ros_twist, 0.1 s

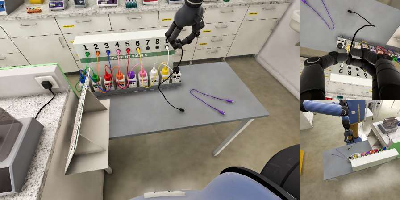R 684 -308 1170, 22 2 -98, -10 99 0, 5, tips 0 -16 159, 15 10 160, -15 12 161. Base. Camera 130 -26 1507, 62 -16 -77, -25 -97 0

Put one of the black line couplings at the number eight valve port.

twist: {linear: {x: 0.143, y: 0.040, z: -0.117}, angular: {x: -0.20, y: 0.37, z: -0.12}}
gripper: {position: 0.000}
thumb: {thumb_x: 0.000, thumb_y: 0.000, thumb_z: 0.000}
index: {index_x: 0.000, index_y: 0.000, index_z: 0.000}
middle: {middle_x: 0.000, middle_y: 0.000, middle_z: 0.000}
cmd_vel: {linear: {x: 0.000, y: 0.000}, angular: {z: 0.00}}
